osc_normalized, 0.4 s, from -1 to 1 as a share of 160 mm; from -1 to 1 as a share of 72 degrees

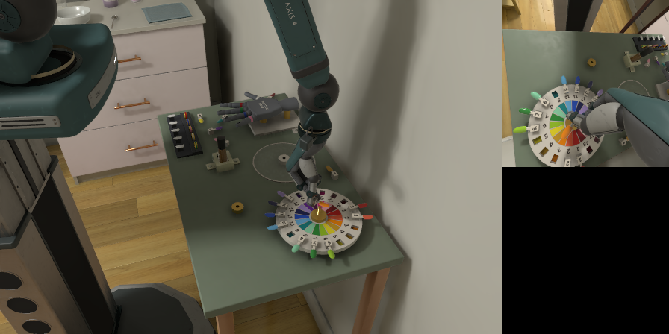R 553 -16 890, 45 -39 -80, -61 52 -60, 0, tips 46 49 118, 21 47 121, 5 34 82. Base. Camera 393 -664 1517, 2 77 -64, 100 -4 -2

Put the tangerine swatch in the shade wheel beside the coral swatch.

[0.437, -0.156, -0.124, 0.002, -0.001, 0.124, 1.00, 0.000, 0.000, 0.000, 0.000, 0.000, 0.000, 0.000, 0.000, 0.000, 0.000, 0.000, 0.000]
